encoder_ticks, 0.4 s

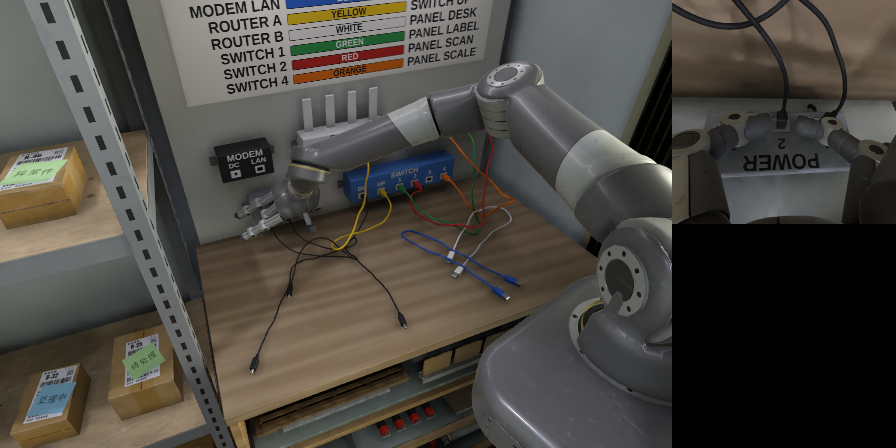R joints 33 81 65 86 -131 56 -25, 833 56 79, 58 -3 -81, 16 98 8, 21, tips 0 -24 158, 30 125 156, 0 21 160, -30 123 159. Torso joints 880. Base. Camera 2 438 711, 68 -44 -59, -56 -82 -4
2424,2974,2786,3023,559,2690,1764,21,0,-24,158,30,125,156,0,21,160,-30,123,159,880,0,0,2048

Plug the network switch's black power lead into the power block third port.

2449,2931,2797,3103,551,2722,1802,22,0,-24,158,30,125,157,0,21,160,-30,126,156,881,0,0,2048
